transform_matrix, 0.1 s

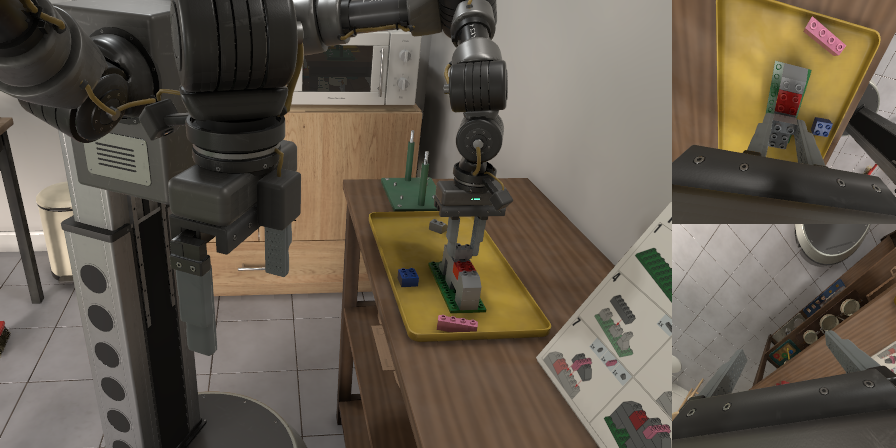R 429 -468 322, 0 0 -100, 0 100 0, 110. L 522 116 91, 0 0 -100, -88 -47 0, 31. Base. Camera 646 -823 603, -32 83 -46, 92 38 4
right matrix: -1.000 0.001 0.000 0.429 0.001 1.000 0.000 -0.468 0.000 0.000 -1.000 0.322; gripper: 0.110
left matrix: 0.470 -0.882 0.000 0.522 -0.882 -0.470 0.005 0.116 -0.004 -0.002 -1.000 0.091; gripper: 0.031
base: 0.000 0.000 0.000

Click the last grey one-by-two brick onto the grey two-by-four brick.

left matrix: 0.470 -0.883 0.000 0.522 -0.883 -0.470 0.004 0.116 -0.004 -0.002 -1.000 0.088; gripper: 0.000
